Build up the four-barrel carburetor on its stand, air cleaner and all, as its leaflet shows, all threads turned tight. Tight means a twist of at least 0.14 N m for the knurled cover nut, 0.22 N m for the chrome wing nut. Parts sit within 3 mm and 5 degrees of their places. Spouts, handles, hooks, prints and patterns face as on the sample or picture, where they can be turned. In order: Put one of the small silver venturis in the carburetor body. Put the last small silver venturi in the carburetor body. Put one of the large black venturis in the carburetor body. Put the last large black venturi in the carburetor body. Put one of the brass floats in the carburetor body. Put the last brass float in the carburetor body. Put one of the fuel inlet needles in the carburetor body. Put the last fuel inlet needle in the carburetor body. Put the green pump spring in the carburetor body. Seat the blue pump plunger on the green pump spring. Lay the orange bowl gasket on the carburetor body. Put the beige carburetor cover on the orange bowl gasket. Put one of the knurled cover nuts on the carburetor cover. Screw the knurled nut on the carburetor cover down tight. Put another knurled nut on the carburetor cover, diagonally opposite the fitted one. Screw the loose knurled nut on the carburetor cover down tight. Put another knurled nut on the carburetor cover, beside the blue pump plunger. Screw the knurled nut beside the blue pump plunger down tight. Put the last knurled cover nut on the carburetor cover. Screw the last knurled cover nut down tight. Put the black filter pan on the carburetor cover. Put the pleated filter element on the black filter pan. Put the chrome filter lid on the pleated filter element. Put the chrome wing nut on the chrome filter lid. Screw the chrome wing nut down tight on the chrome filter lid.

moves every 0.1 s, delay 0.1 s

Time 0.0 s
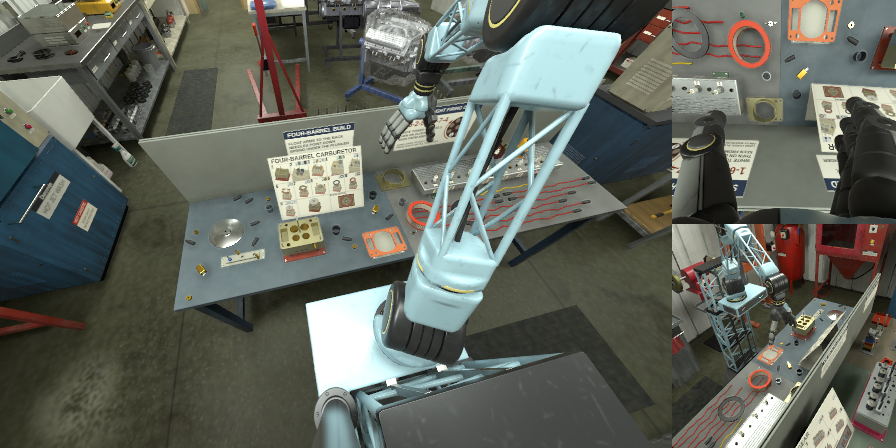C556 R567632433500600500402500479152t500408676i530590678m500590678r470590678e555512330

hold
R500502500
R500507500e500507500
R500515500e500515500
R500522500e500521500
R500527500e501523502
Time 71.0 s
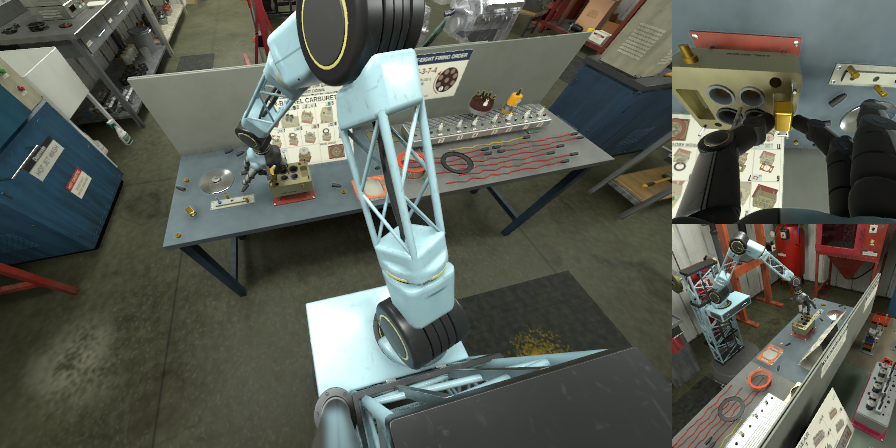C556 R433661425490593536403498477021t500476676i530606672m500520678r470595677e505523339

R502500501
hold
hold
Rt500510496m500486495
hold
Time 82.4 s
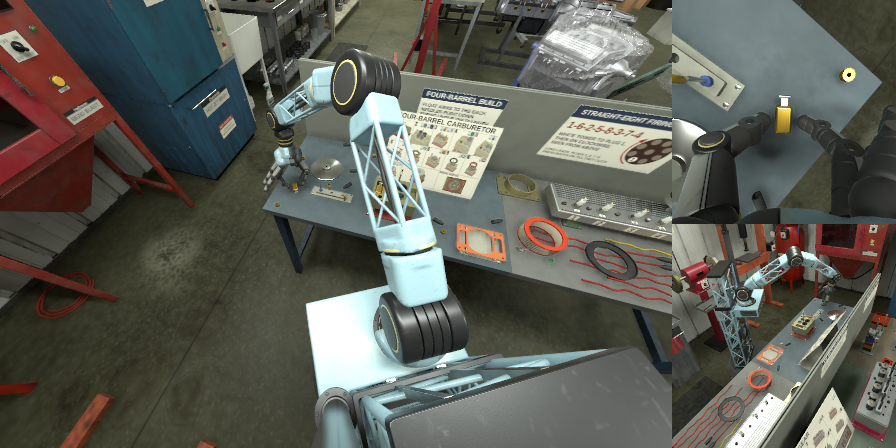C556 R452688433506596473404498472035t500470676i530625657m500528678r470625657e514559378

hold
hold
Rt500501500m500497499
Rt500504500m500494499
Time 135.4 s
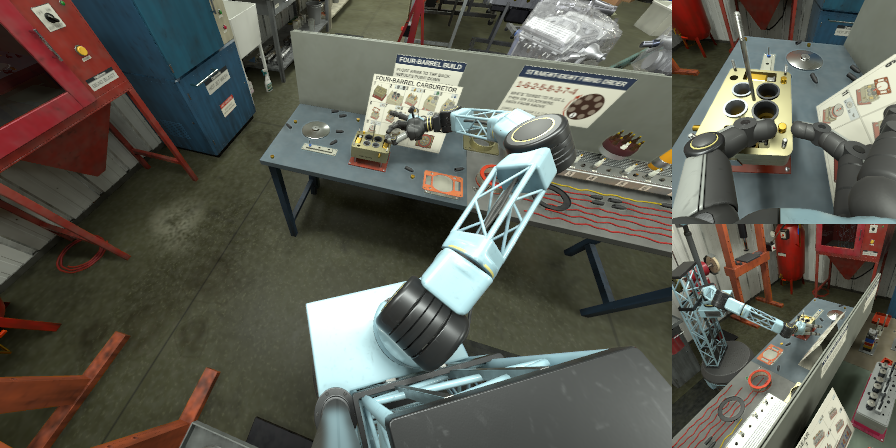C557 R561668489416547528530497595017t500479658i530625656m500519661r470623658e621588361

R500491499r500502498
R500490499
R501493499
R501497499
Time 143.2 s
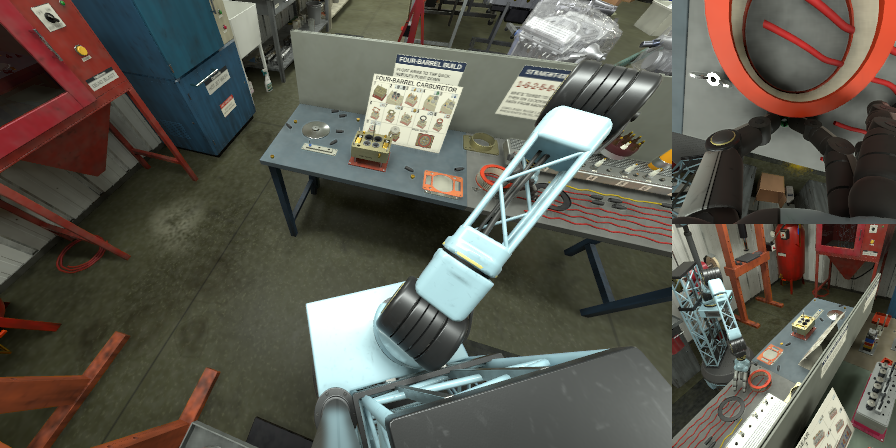C557 R684691414505600500600495504009t500483676i530611668m500516678r470613666e612554348

Ri500493505r500492505
R500499499i500495503r500492505
R500494499i500496502r500492505
R498486499i500501499r500492505
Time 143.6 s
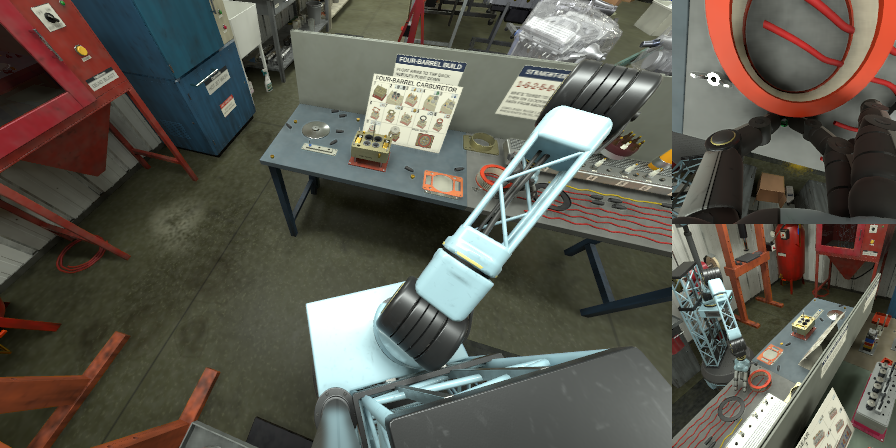C557 R684691414505600500600495504009t500483676i530605672m500515678r470605671e612554348

R492476502r500493504
R483469506
R469468511
R459471514
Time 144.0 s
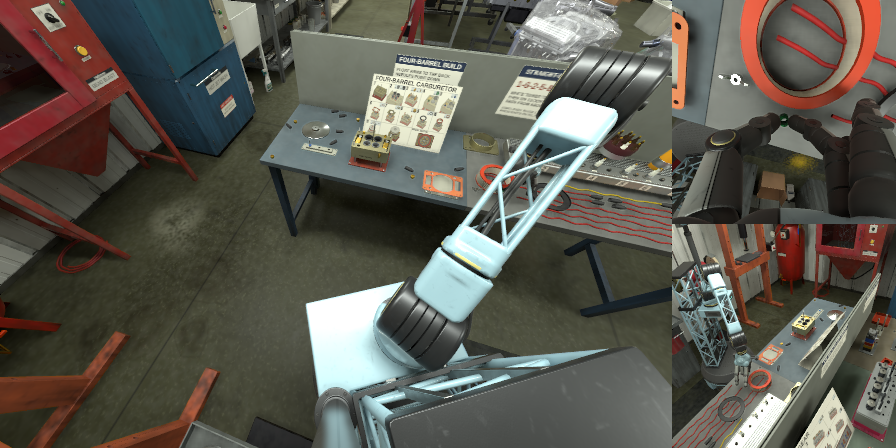C557 R679681416505600500600495504009t500483676i530602674m500515678r470598676e608549346

R452475517500495500500
R450479517499490501500
R449481517499486501500
R449483518500483500500
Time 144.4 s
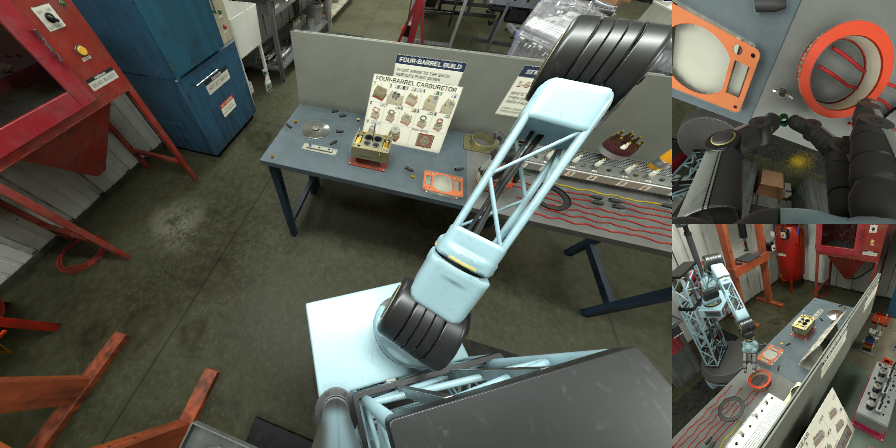C557 R657670424505600501599495516009t500483676i530602674m500515678r470597676e593538346

R448483518500480500500e480489501
R448483518500480501500
R449483518500480501500
R449484518500480501500
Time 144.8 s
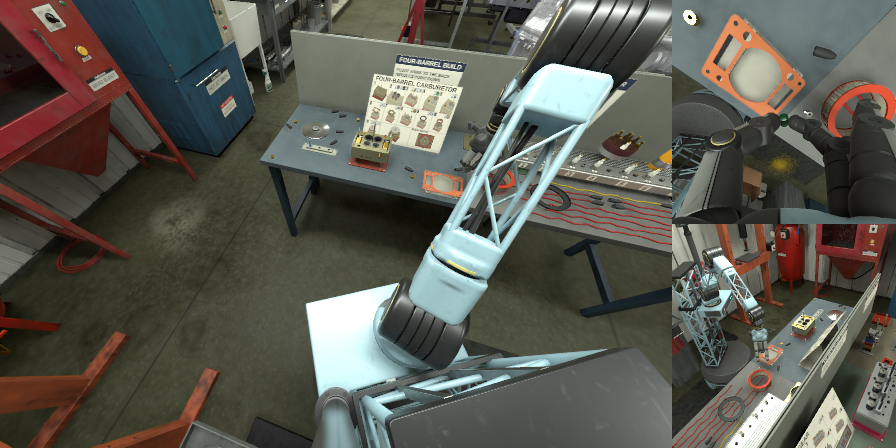C557 R639664431504600502592495539009t500483676i530602674m500515678r470597676e586533344

R448483518500480500500
R449483517500481500500
R448483518500481501500
R449483518500481501500
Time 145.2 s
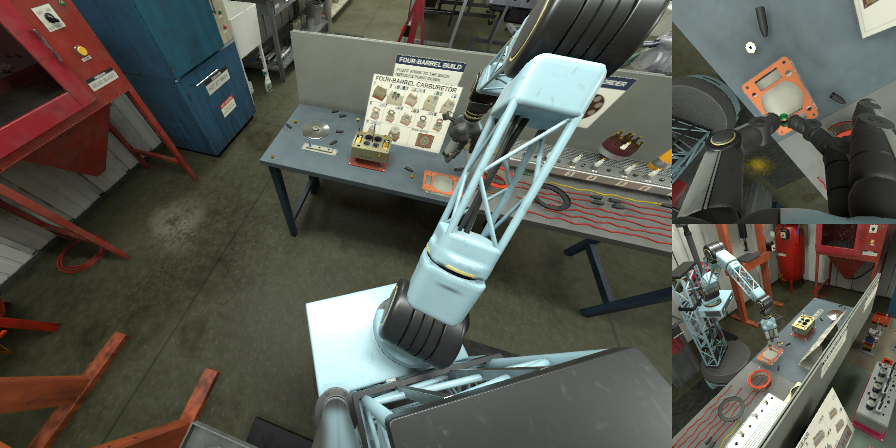C557 R618656439504600503577495563009t500483676i530602674m500515678r470597676e578528342

R450483518500480500500
R449483518500480500500
R448483518500480501500
R449483518500481501500e490506511
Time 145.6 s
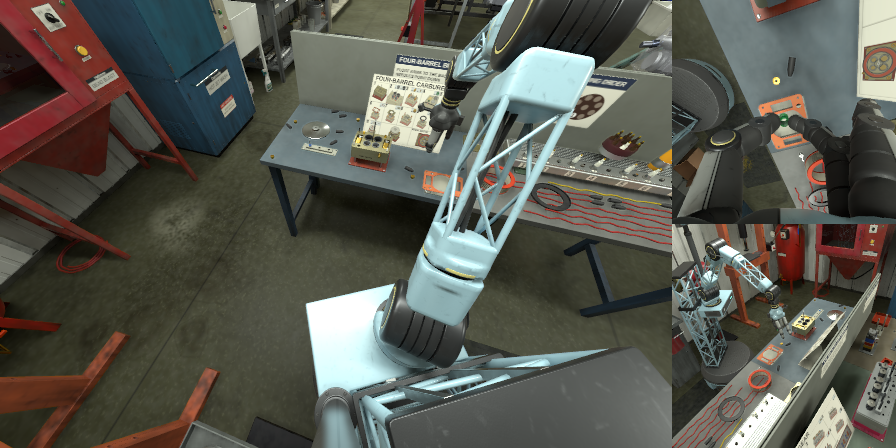C557 R597649447503600504557495582009t500483676i530602674m500515678r470597676e571525342

R450483517500481500500
R449483518500481500500
R448483519500480501500
R449484518500480501500
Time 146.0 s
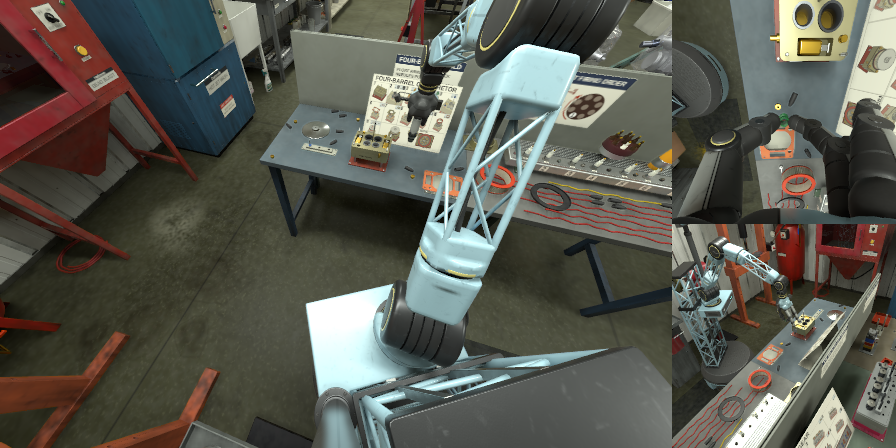C557 R576642455502600504532496595009t500483676i530602674m500515678r470597676e566525343

R450483518500480501500
R448483517500480500500
R449485517500481500500
R448488518501481501500
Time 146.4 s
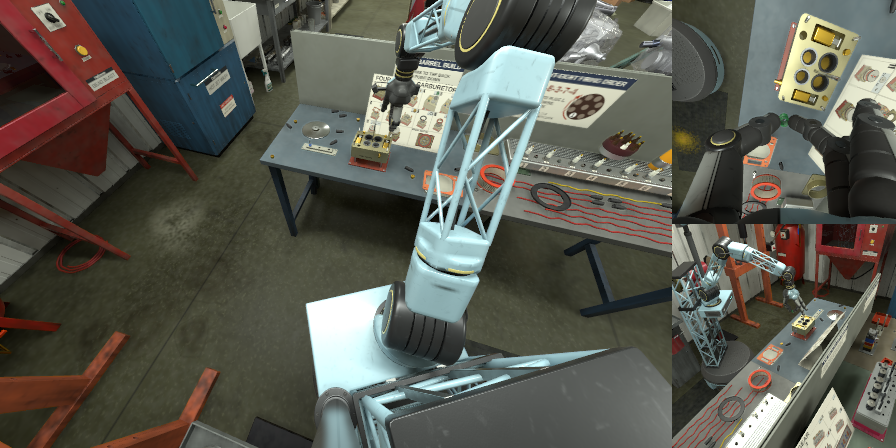C557 R554635463501600504504496600009t500483676i530602674m500515678r470597676e560527347

R449496518501481501500
R451509517500480500500
R459527515500480500500
R469541511500480501500e497531533
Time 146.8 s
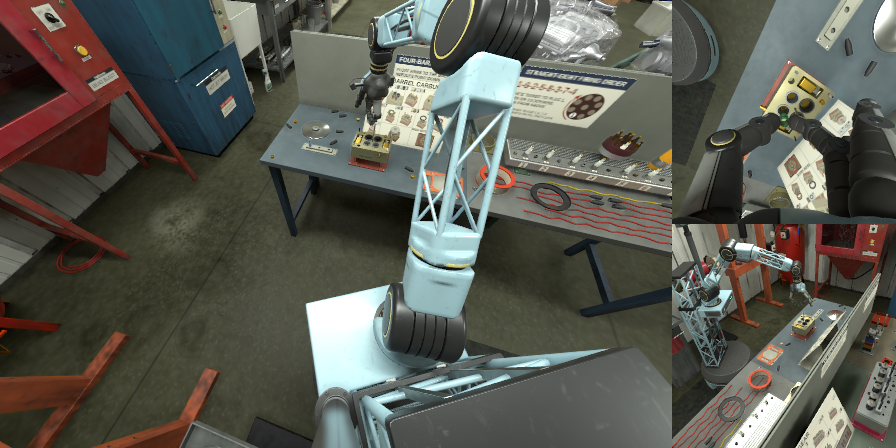C557 R532637471499600504473496596009t500483676i530602674m500515678r470597676e553534357

R484549506501481501500e504530530
R493550502501482501500e506528526
R498544499501486500500e505525521
R500534498501491500500e503522518
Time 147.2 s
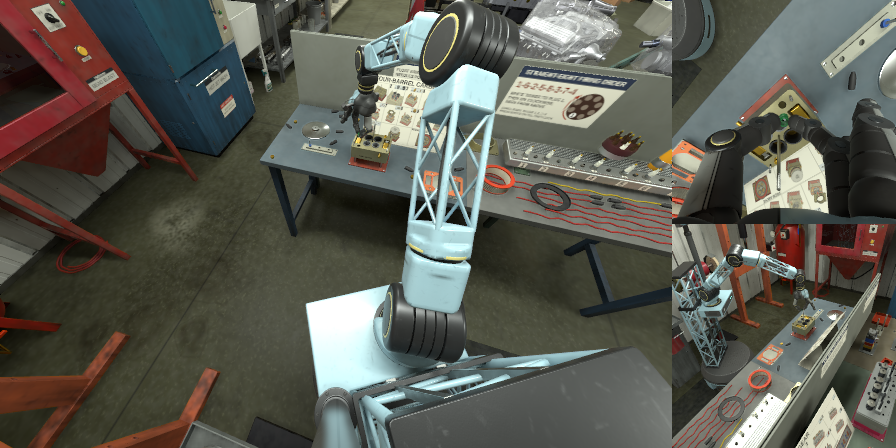C557 R527655473498600503451496587009t500483676i530602674m500515678r470597676e555541363

R501522499e501517514
R501513499e499514511
R501506499e498511509
Re498510508
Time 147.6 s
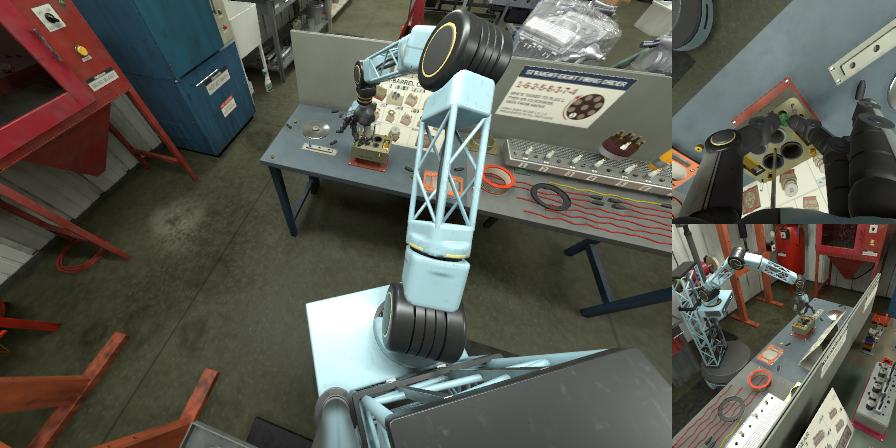C557 R527663473498600504447496585009t500483676i530602674m500515678r470597676e556544366

hold
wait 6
R502501499
R503504499501499500500
R503506499
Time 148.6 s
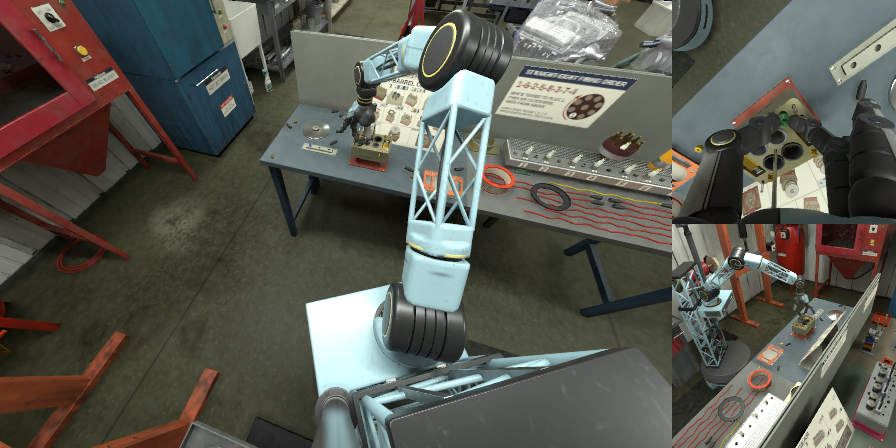C557 R527663473498600504447496585009t500483676i530602674m500515678r470597676e556544366

R501506499501500500500
R500505499
hold
hold
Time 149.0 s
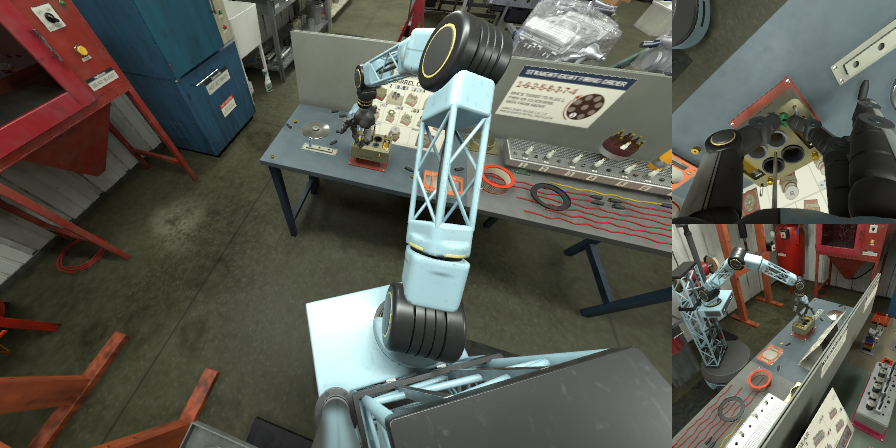C557 R527665473498600505447495584009t500483675i530602674m500515678r470597676e556545367

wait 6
Rt500504499i500503498m500492497
Rt500501500i500501500m500499500
Rt500499500m500501500
hold
Rt500498500m500500499
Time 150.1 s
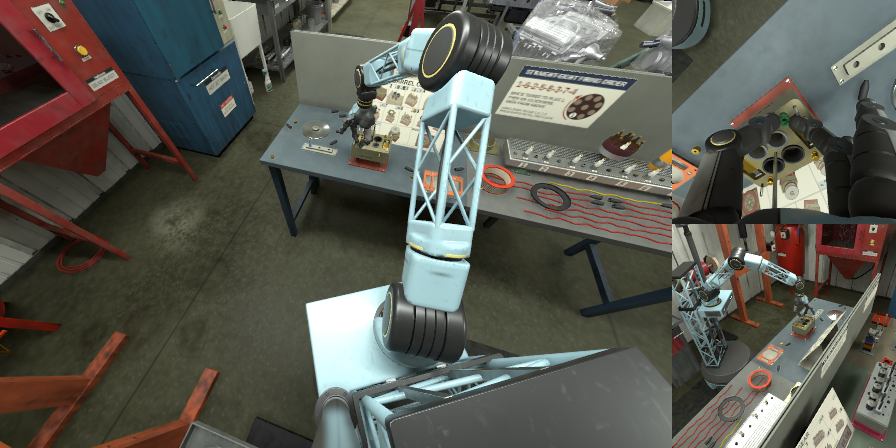C557 R527665473498600505447495584012t500483676i530602674m500518678r470597676e556545367

Rt500498500i500499501m500500499
Rt500496500i500503498m500502499r500505497
Rt500495500m500502500
Ri500504498
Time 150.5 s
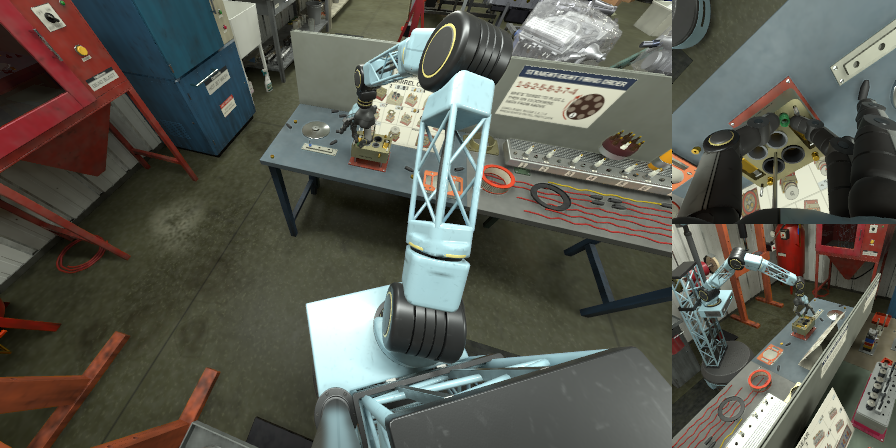C557 R527666473498600505447495584014t500481675i530603673m500519678r470599675e556545367

Ri500501499r500502499
Rt500497501i500501500
hold
hold
